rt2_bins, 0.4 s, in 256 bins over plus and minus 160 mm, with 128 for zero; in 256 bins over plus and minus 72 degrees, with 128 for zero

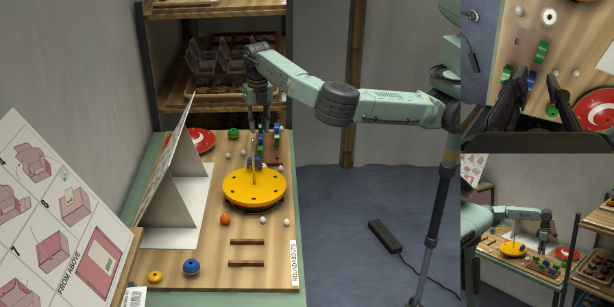R 715 -261 133, 0 0 -100, 99 15 0, 30. Base. Camera 935 1151 916, -7 -85 -53, -99 12 -6

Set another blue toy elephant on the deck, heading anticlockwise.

0 121 100 109 128 128 99 191 128 128 128
